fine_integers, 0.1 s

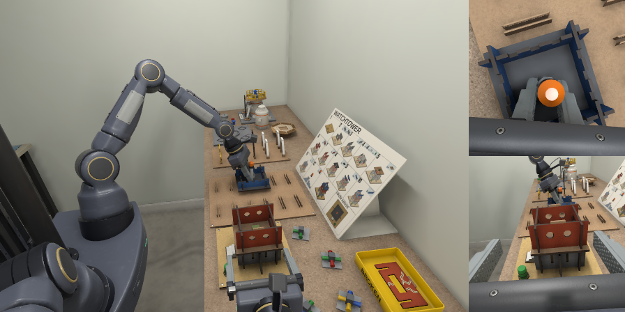R 473 -185 163, 6 99 -14, 100 -7 0, 110. L 561 312 36, 38 -18 -91, -44 -90 0, 22. Base. Camera 391 -558 627, 11 87 -49, 98 -16 -7
47282,-18484,16327,-13620,-12711,-11839,10982,56094,31153,3564,29031,-6704,6416,2217,0,0,0

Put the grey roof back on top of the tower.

47285,-18484,16326,-13616,-12708,-11842,10982,56075,31206,4480,29028,-6713,6428,0,-5,-12,-3
